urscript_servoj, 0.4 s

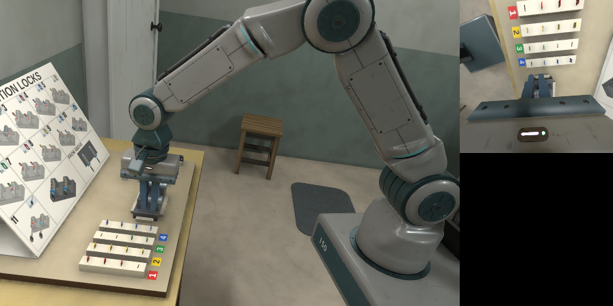R joints 6 36 -15 99 12 46 -104, 565 -155 916, 0 0 -100, 98 -22 0, 9. Torso joints 519. Base. Camera 572 464 1390, -23 -85 -47, -97 19 14
servoj([0.1106, 0.6313, -0.2533, 1.7297, 0.2014, 0.8027, -1.8084])
rq_move(234)
set_torso([0.519])
set_base([0.000, 0.000, 0.0000])

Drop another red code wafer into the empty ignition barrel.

servoj([-0.0674, 0.6797, -0.2535, 1.6592, 0.2093, 0.8273, -1.6262])
rq_move(233)
set_torso([0.518])
set_base([0.000, 0.000, 0.0001])
